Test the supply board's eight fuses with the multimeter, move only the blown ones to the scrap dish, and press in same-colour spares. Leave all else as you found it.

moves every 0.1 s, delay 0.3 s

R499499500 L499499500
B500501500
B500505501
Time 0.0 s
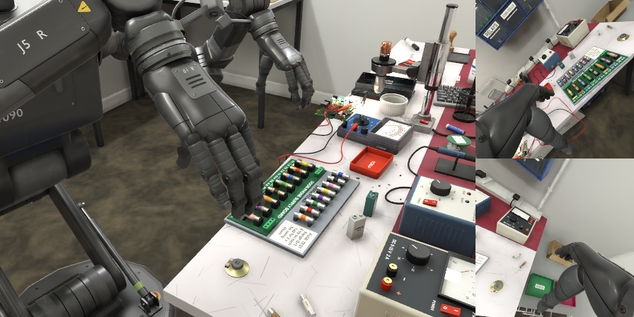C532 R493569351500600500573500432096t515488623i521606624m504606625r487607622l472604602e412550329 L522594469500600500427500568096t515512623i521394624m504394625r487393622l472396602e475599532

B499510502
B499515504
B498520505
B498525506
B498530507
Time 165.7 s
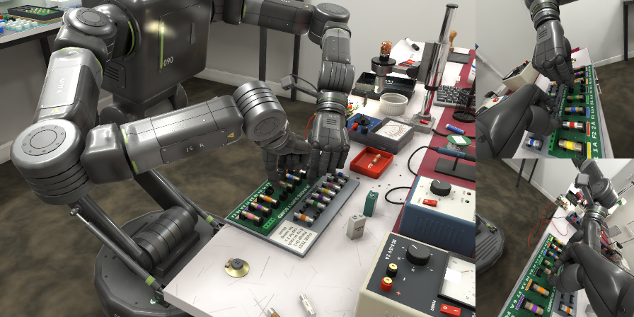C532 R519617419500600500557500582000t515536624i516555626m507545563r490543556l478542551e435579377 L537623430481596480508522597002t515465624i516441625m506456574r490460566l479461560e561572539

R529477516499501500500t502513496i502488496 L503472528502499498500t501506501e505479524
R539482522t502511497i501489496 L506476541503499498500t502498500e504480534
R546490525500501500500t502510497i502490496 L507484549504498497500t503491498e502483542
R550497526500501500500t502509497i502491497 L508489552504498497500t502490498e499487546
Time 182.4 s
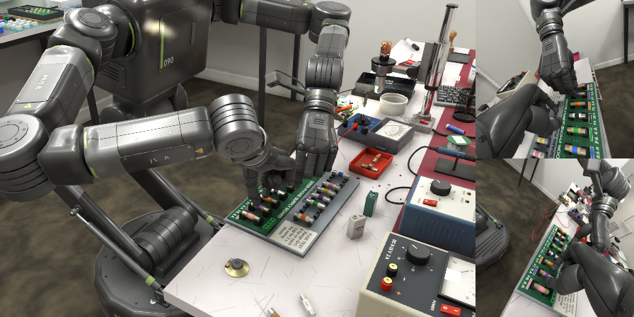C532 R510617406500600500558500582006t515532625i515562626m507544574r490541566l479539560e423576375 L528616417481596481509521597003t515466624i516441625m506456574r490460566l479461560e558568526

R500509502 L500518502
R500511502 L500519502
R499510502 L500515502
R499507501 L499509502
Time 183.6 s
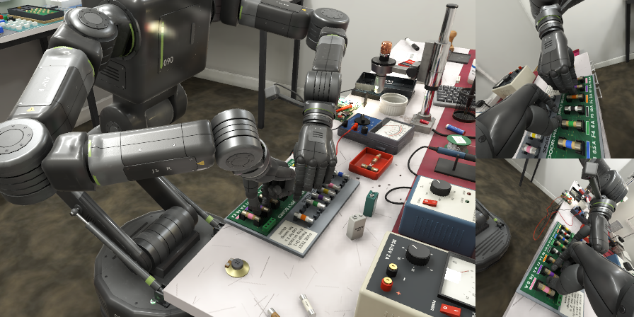C532 R510623407500600500557500582003t515533625i515560626m507544574r490541566l479539560e423578376 L528623417481596481508521597000t516462623i516441625m506456574r490460566l479461560e558573526

Rt500507498i500495498 Lt499508502
Rt501518494i502486494m500500497r500500498l500500498 Lt499509502
Rt503528489i505478489r500500497 Lt499510503
Rt503529487i505475487m500500497l501500497 Lt499510503
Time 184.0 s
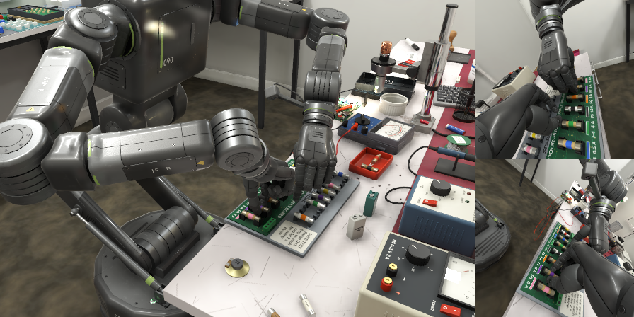C532 R510623407500600500557500582001t515533625i516556626m507544574r490541566l479539560e423578376 L528623417481596480508521597000t515462623i516441625m506456574r490460566l479461560e558573526

Rt503528488m500500497r500500497l501501497 Lt499511503
Rm500500497r500500497
Rm500500497r500500497l500500498 Lt499512502
Rm500500497r500500497l500500498
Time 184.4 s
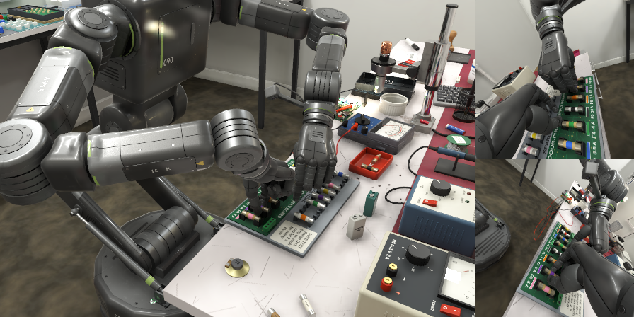C532 R510623407500600500557500582000t515536624i516555625m507544571r490540563l479539557e423578376 L528623417481596480508521597000t515463624i516441625m506456574r490460566l479461560e558572526

Lt499513502
Rm500500497r500501497l500501498
hold
Rm500500497l500501498 Lt499514503
Rm500501498r499501499
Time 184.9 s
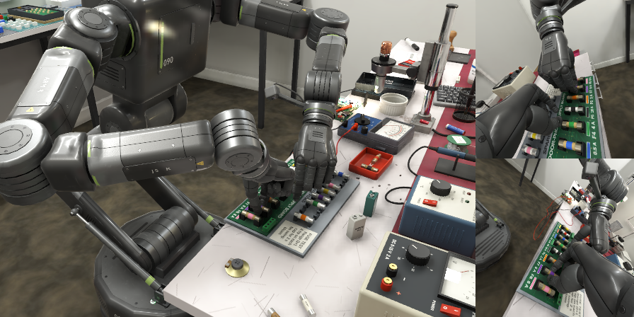C532 R510623407500600500557500582000t515536624i516555625m507544567r490540559l479540554e423578376 L528623417481596480508521597000t515464624i516441625m506456574r490460566l479461560e558573526

hold
Lt499515502
Rm500500499r500501499l500501499
hold
Lt499516503
hold
R500496501
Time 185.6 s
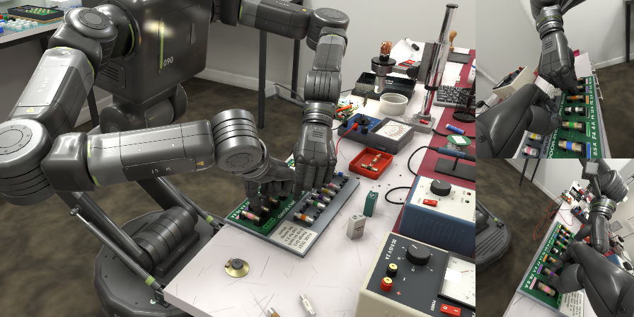C532 R510623407500600500557500582000t515536624i516555625m507545563r490542556l478541551e423578376 L528623417481596480508522597001t515464624i516441625m506456574r490460566l479461560e558573526

R500493501
R500489501 Lt499517503
R500484502 Lt498517503
R499487502
R500489501
R500493500
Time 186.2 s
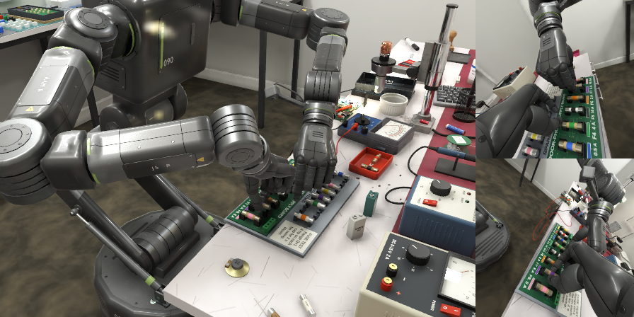C532 R510620407500600500557500582000t514536624i516555625m507545563r490543556l478542551e423578376 L528623417481596480508522597002t515465624i516441625m506456574r490460566l479461560e558572526

hold
R500499501t507527488 L500508503
Lt499514502
hold
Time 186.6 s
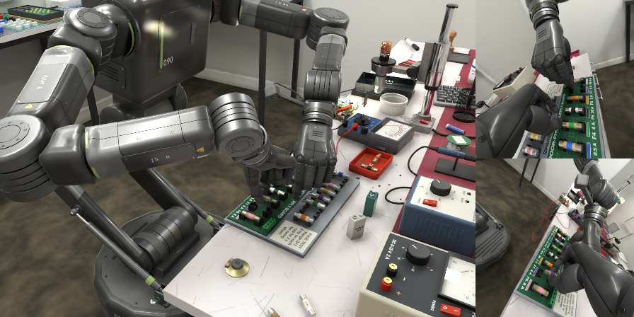C532 R510617407500600500557500582000t513536624i517555625m507545563r490543556l478542551e424576376 L528623417481596480508522597003t515467625i516441625m506456574r490460566l479461560e558572526

Lt499513502
hold
hold
R500500501 Lt499512502
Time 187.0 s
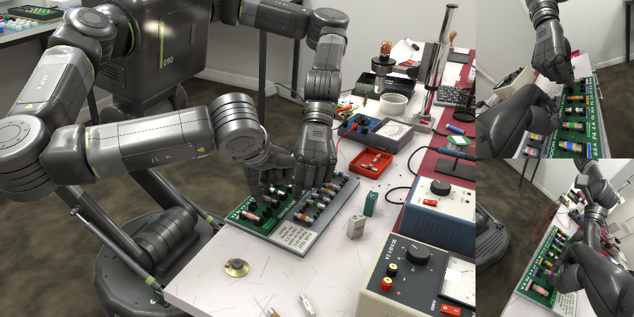C532 R510617407500600500557500582000t513537624i517555625m507545563r490543556l478542551e424576376 L528623417481596480508522597003t515467625i516441625m506456574r490460566l479461560e558572526

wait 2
Lt499511502
hold
R500498501t507524490i504478489 L500506504
R502491502t507519493i503482493 L500499505
R507483505t506516495i502486495 L501489509t499511501
R516476512t504513496i501488496 L503479519501499500500t499510501e507484515
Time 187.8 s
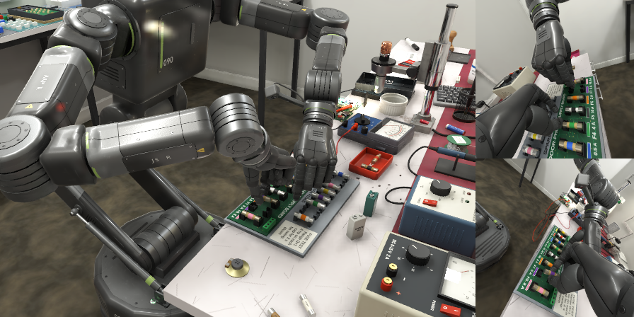C532 R510617407500600500557500582000t514537624i517555625m507545563r490543556l478542551e424577376 L528623417481596480508521597003t515467625i516441625m506456574r490460566l479461560e558572526

R524475520t502511497i500489496 L505473530501499499500t501505500e510478525
R532480526500501500500t501509497i501490496 L509478542502499498500t502497500
R539487529t501508498i501491497e545499506 L512485550504498497500t501492499
R543493531500501500500i501492497 L513490554504498497500t501491499
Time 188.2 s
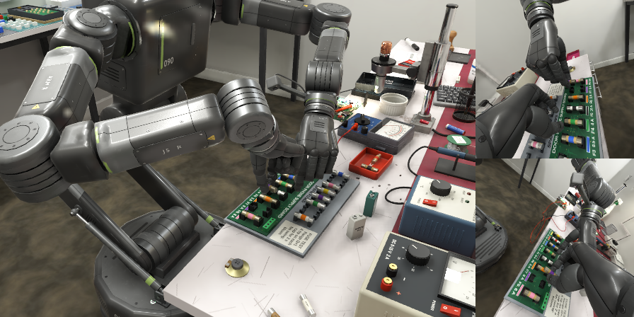C532 R515611409500600500557500582000t517536624i516557626m507545563r490543556l478542551e428576375 L529618421482597482507520598012t514476626i516441625m506456574r490460566l479461560e559570529

R543496531499502499500t500507498m500500501r500500501l500500501 L512490554504499497500
R544498532 L512491555504499497500
R543498531i501493498m500500502l501499501 L512490554504498497500e497487549
R544499532500501500500r500500501l501499501 L512491555504498497500e494487551
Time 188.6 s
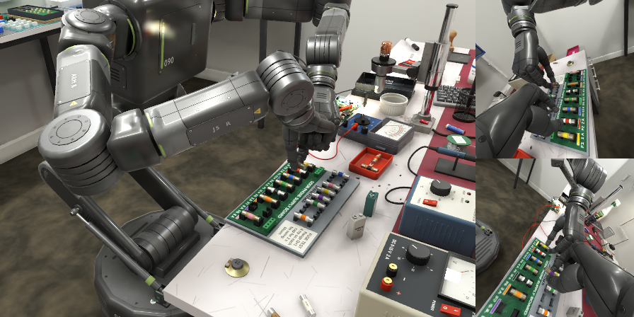C532 R531606421499600500558500582000t517536625i516556626m507545563r490543556l478542551e445575378 L535612441486598485505516599004t515468625i516441625m506456574r490460566l479461560e563563545

R543500531 L512490554504499497500e490489550
R542503531500501499500m500500501 L513491554504499497500e487493551
R542504530500501499500t500506498r500500501l500500501 L513490553504499497500e483493550
R541509530500502499500 L512491554504498497500
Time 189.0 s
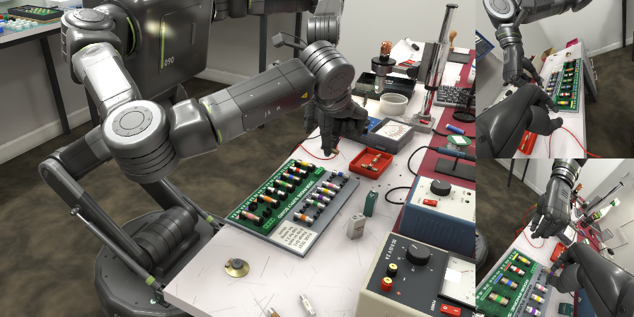C532 R548606433499600500559500580000t516536625i516557626m507545564r490542557l478541552e464576385 L540609463491599489503511599003t515466625i516441625m506456574r490460566l479461560e562558566

R540510528 L512489553504498497500
R531512523 L512491552504498497500
R523509516 L512491550504499497500
R512505508 L509492542504499498500
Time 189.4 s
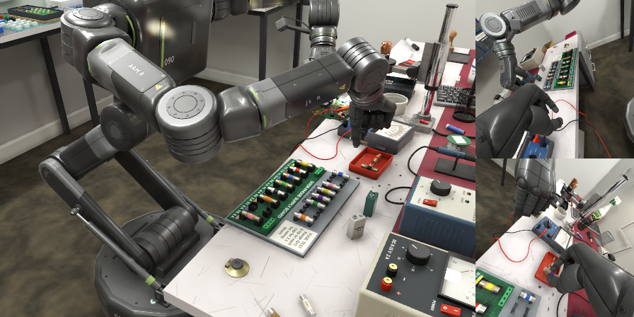C532 R566609445500600500561500579000t516535625i516557626m507545565r490542558l478541553e480575397 L546605485496600494501506600003t515466625i516441625m506456574r490460566l479461560e555556587

L506494530503499498500
L503496516
hold
L499499500
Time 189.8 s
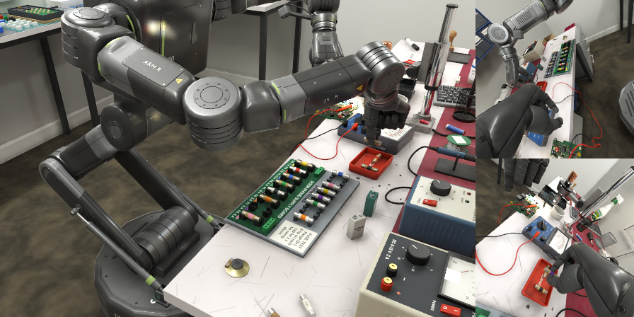C532 R574612451500600500561500579000t516535625i516557626m507545565r490542558l478541553e489575407 L550602504499600499500501600003t515466625i516441625m506456574r490460566l479461560e544556604

hold
hold
hold
hold
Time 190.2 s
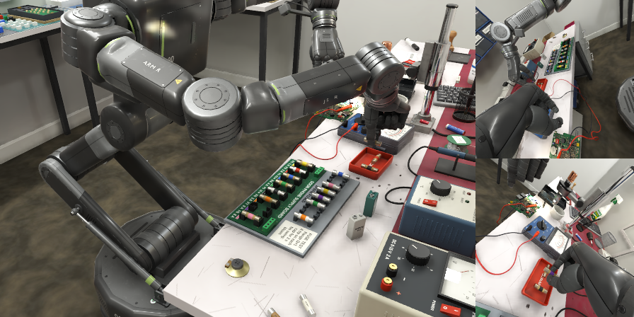C532 R574612451500600500561500579000t516535625i516556626m507545565r490542558l478541553e489575407 L551602507500600499499501600003t515466625i516441625m506456574r490460566l479461560e542556608

R498499499 L498499498
hold
R498499499
hold
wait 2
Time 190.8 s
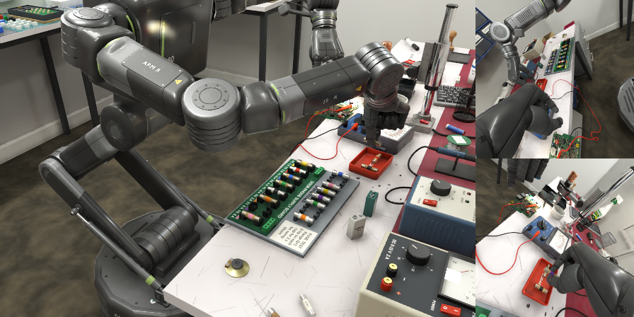C532 R574612451500600500561500579000t516535625i516556626m507545565r490542558l478541553e489575406 L551602506500600500499500600003t515466625i516441625m506456574r490460566l479461560e542556607

R498504499t499510497i502489496
R498510498500501500500t499512496i502487495m500500499r500500499l500500499
R498519498t500512496r500500498
R498523498m500500498r500501498l500501498e498510500
R497522498500500501500t502512496e498509500
R498515498t502509498i502491497e499506501
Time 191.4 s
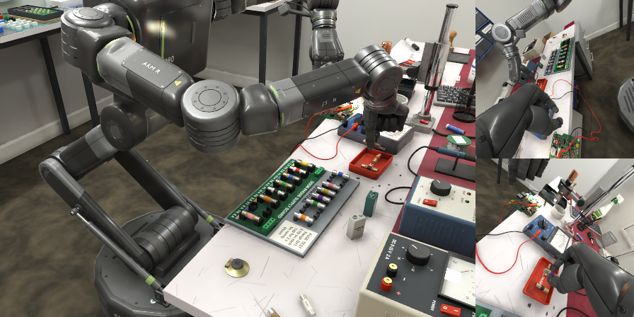C532 R574614450500600500561500579000t514536624i516556626m507545565r490542558l478541553e488576406 L551602506500600499499501600003t515466625i516441625m506456574r490460566l479461560e542556607

R498508499t501503499i501497499m500500501r500499500l500499501
Rt500499500i500501500r500499501
hold
Rt500498500i499502500
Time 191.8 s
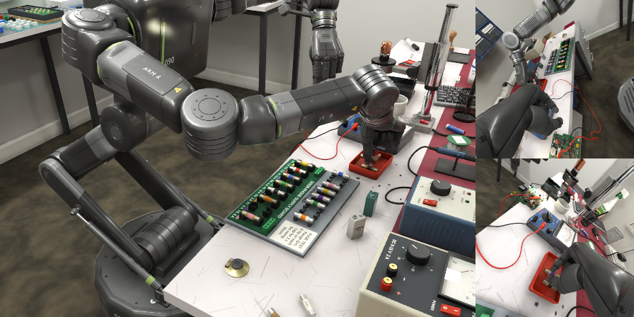C532 R573623450499600500562501579000t514536624i516556625m507545563r490543556l478542551e487580406 L551602506500600500499500600003t515466625i516441625m506456574r490460566l479461560e542556607

Rt500498500i499502500
Rt500497500i499504500
Ri499504500m500500501r500500501l501500501
Rt501499500i500503500m500499505r500499504
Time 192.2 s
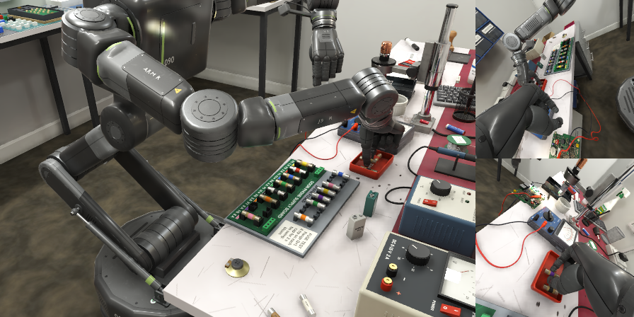C532 R573624450499600500562501579003t514533625i516558626m507545564r490542557l478541552e487580406 L551602506500600499499501600003t515466625i516441625m506456574r490460566l479461560e542556607

Rm499500504l501498503
R499497499t501501500m499501504r500500504l501497503
R499491499m499501503r499501503l500499505
R498483499t500503500i500497500m500499505r500499505l500500505
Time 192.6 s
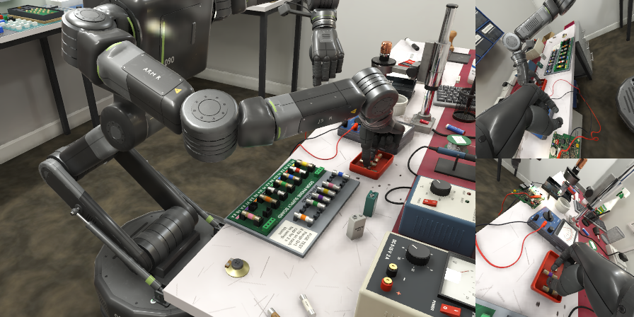C532 R573624450499600500562501579007t514531625i515561626m507544566r490542559l478541553e487580406 L551602506500600500499500600003t515466625i516441625m506456574r490460566l479461560e542556607

R494475495t501505499i501495499r500499503l500501503
R489474489t500502500i500498500m500499503r500499502
R481479480t500501500
R473487473501499500500
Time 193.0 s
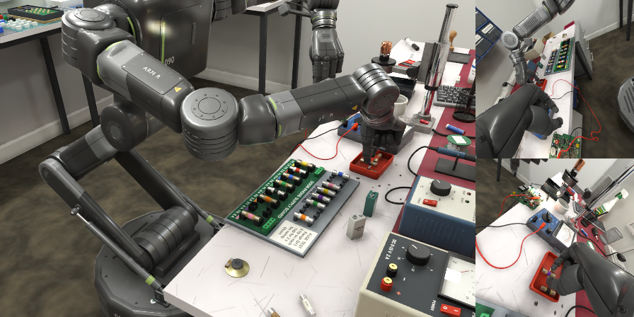C532 R573619449500600500562500579004t515533625i516561626m506544573r490541565l478539559e487578405 L551602506500600500499500600003t515466625i516441625m506456574r490460566l479461560e542556607

R467494466501498500500
R465498463e467501472
R464499462500498500500
R464501463
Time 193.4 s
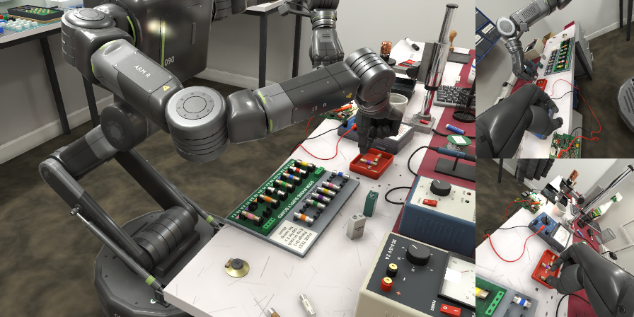C532 R567613443500600500561500579002t515534624i516560626m506543574r490540566l478539559e482577399 L551602506500600499499501600003t515466625i516441625m506456574r490460566l479461560e542556607

R464505464500498501500
R466507464500498501500
R472507470
R479506479500499500500
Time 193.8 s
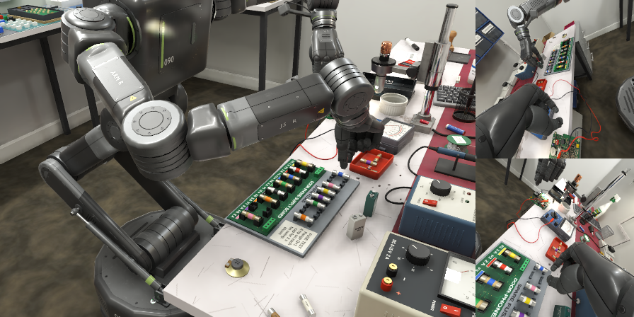C532 R553612428500600500559500580002t515534624i516560626m506543574r490540566l478539559e467578388 L551602506500600499499501600003t515466625i516441625m506456574r490460566l479461560e542556607

R489504489
R496501496
hold
hold
